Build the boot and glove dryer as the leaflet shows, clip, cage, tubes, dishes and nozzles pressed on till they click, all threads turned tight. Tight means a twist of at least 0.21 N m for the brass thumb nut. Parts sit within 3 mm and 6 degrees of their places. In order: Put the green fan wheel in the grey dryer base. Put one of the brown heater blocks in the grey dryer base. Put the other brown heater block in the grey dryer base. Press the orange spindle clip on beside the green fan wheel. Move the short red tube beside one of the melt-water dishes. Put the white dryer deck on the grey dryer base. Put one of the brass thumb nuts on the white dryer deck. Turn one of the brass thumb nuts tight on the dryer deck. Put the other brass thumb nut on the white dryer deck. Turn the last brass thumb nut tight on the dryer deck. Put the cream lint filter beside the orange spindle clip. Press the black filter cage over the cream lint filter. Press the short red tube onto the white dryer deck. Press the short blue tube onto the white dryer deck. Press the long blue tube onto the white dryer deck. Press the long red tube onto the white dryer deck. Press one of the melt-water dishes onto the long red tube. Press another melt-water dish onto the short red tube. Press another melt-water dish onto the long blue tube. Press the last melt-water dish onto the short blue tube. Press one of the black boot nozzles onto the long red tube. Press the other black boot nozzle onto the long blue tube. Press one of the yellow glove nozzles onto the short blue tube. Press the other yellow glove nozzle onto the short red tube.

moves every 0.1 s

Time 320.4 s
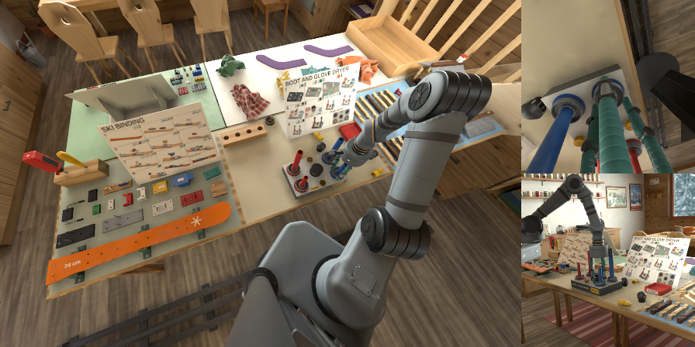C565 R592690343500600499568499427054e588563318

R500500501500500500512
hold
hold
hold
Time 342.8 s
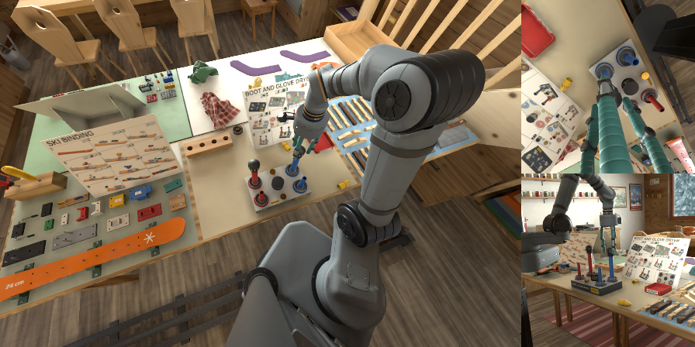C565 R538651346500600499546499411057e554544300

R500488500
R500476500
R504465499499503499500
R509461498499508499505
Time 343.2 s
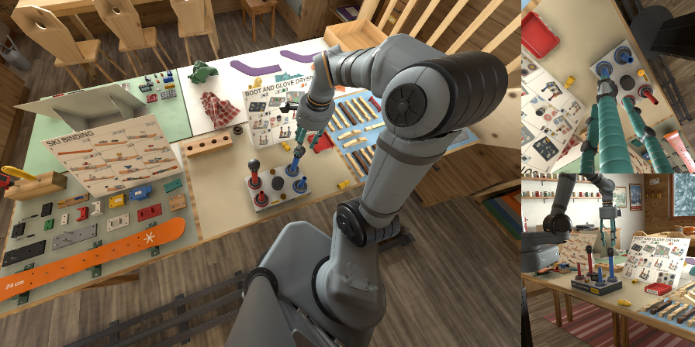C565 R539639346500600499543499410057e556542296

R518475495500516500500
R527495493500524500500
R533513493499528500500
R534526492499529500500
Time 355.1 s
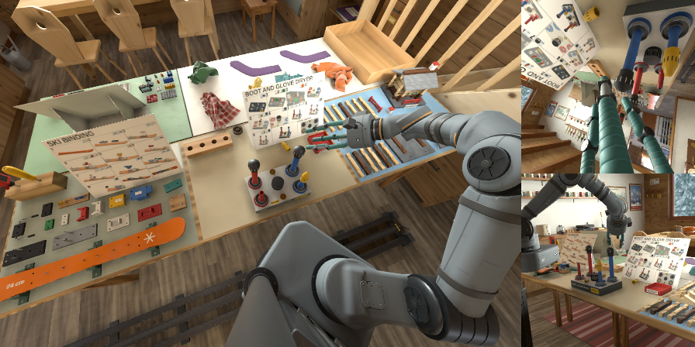C565 R547639354429566526544570444054e596560284

R484495548490494474500
R485497545490493476500e463510559
R487499541490493478500e460519562
R490503536491494480500e458522560
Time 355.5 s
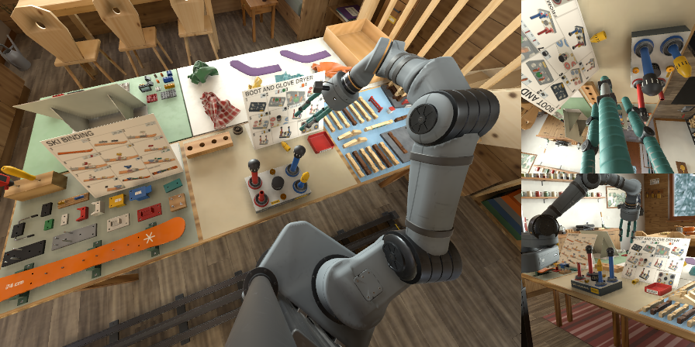C565 R540636373455589507571540442054e580563310

R491509530492495483500
R492514527492495485500
R492521524492496486500
R493535519494497489500
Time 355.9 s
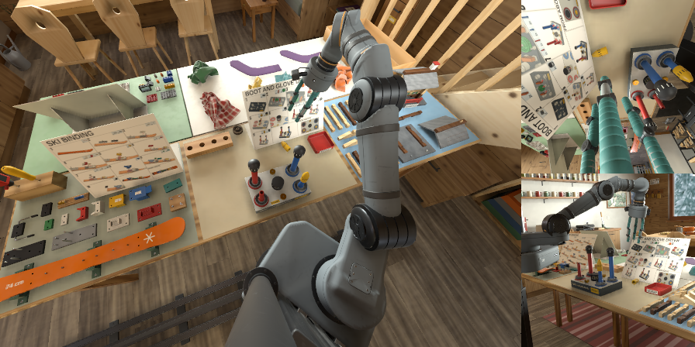C565 R536641386476597493582516445054e561575332

R495547513496497492500
R500552506498498496500
R502554502
R503554501
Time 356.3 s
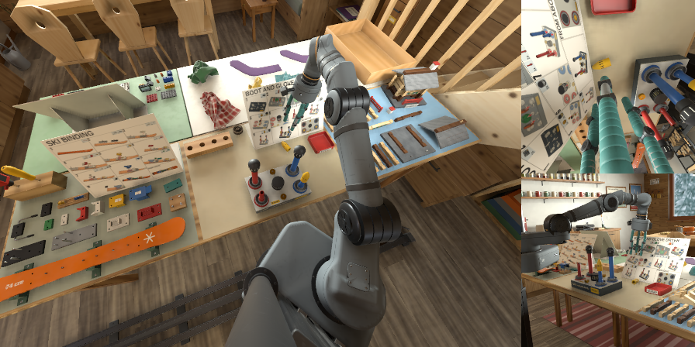C565 R535662389484598489584508447054e556588339

R501553500500500500500
R500553499e504532503
R501547499
R502536499
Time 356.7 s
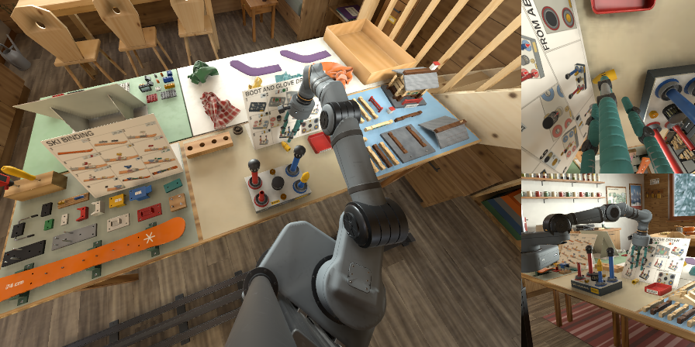C565 R535684389484598488584507446054e557601341

R502523499
R501511500
hold
hold
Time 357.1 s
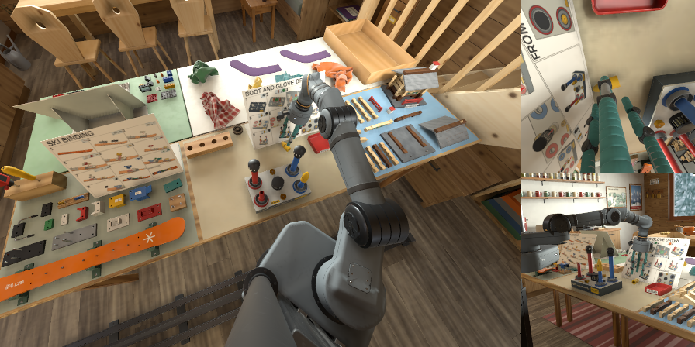C565 R535690389484598488584508446054e557604341

R497508498500499500500
R493517497499498500500
R493522497499498500500
R495523498
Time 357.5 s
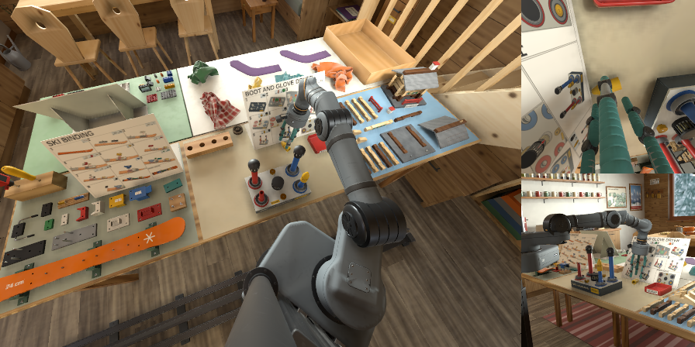C565 R533696388484598487585507448054e555608342

R497520498
R498515499
R499508499
R499503500
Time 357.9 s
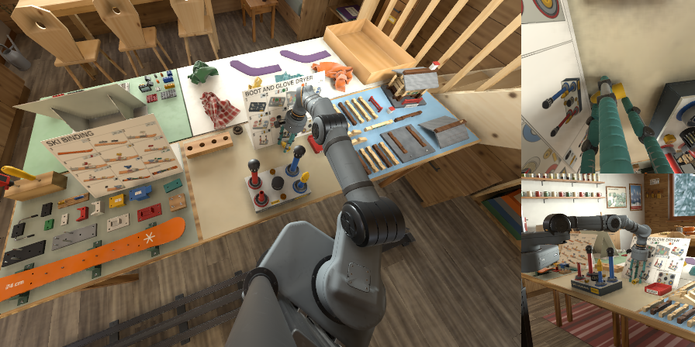C565 R532703387484598487585507448054e554613342

hold
R500500500500500500466
hold
hold
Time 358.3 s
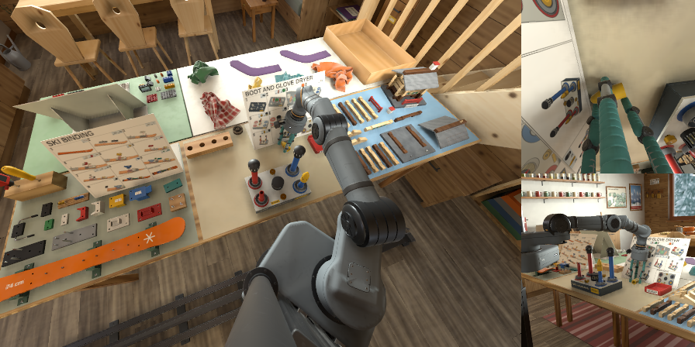C565 R532703388484598487585507448048e554613342

hold
hold
hold
hold
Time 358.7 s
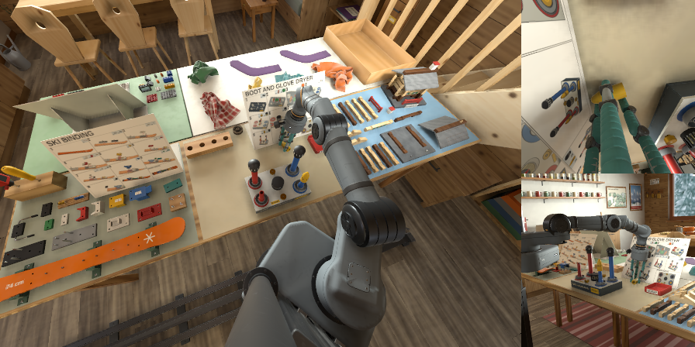C565 R532703388484598487585507448039e554613342

hold
R500498500
R500491496
R501484490
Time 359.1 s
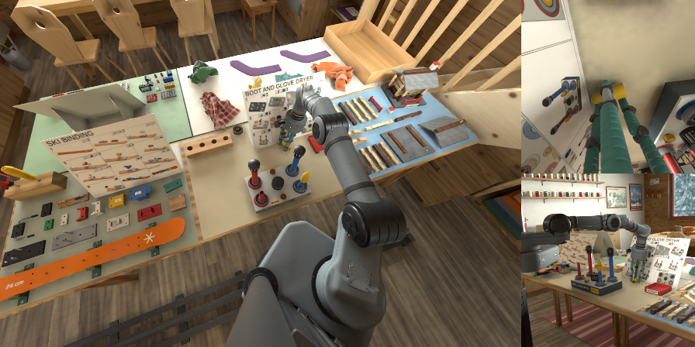C565 R532702387484598487585507448038e555611341

R502484478e513479481
R502489468500500501500
R502495469
R501499477
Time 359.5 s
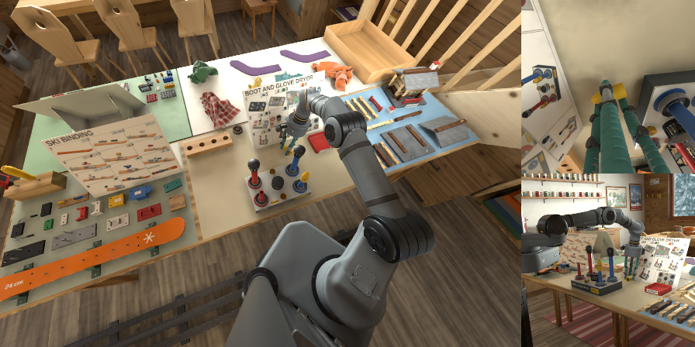C565 R533696376484598489585508448038e560601332

R499501488
hold
hold
hold
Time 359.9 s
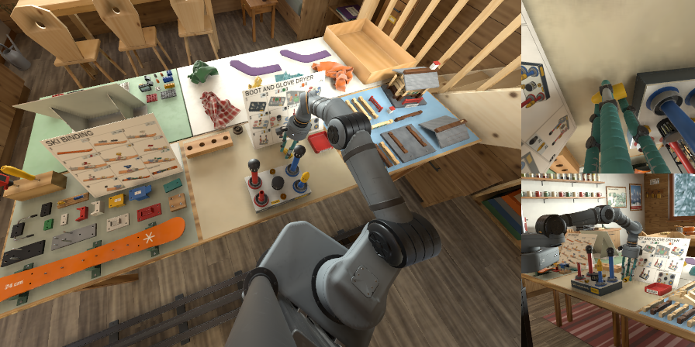C565 R533696373484598487585508448038e561600330

B497501501
B491505503
B484512506
B475518510
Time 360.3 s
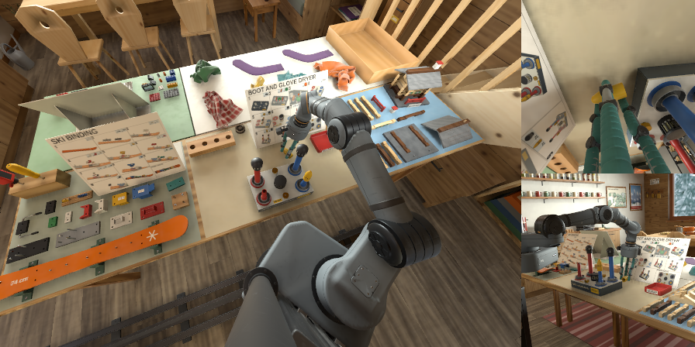C565 R532696373483598488585508448038e560600330

B466523513
B460528516
B455533518
B452536519
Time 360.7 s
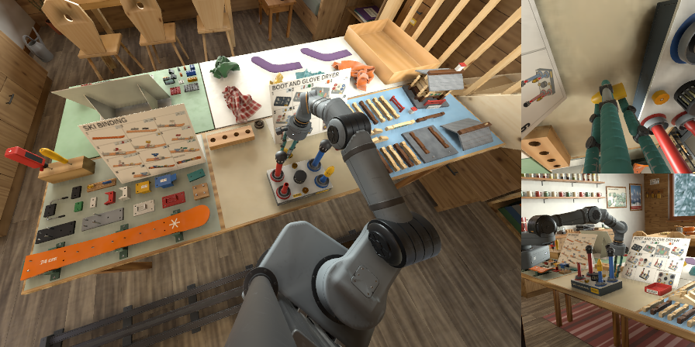C565 R533696373483598488585508448038e560600330

B450539520
R500500499 B449541521
B450541521
B452540521
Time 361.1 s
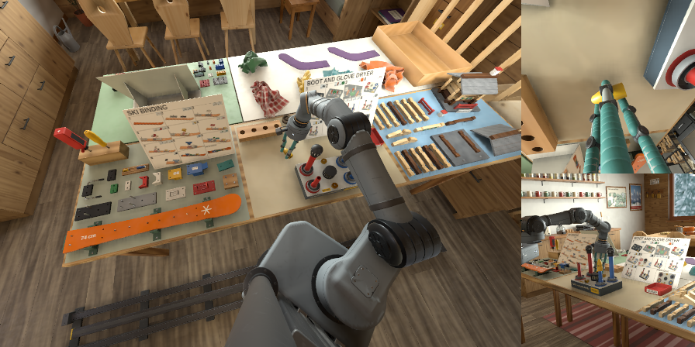C565 R533696373484598488585508448038e561600330

B456538519
B461536517
B467531515
B473526512
